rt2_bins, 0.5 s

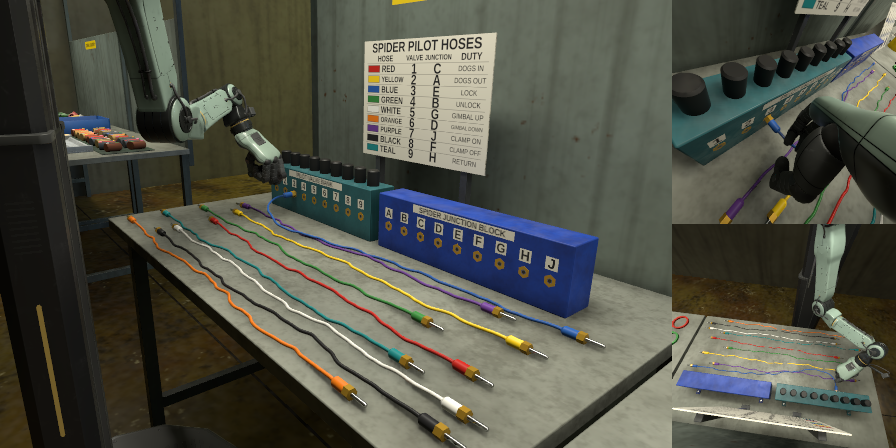R 421 354 96, 1 26 -97, 63 -75 -20, 11, tips 22 35 129, 23 78 130, 8 53 89, -13 48 80. Base. Camera 62 -1089 415, 36 89 -29, 93 -38 0

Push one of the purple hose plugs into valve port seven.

0 112 152 123 123 123 199 231 128 128 128 128 128 128 128 128 128 128 128 128 128 128 128
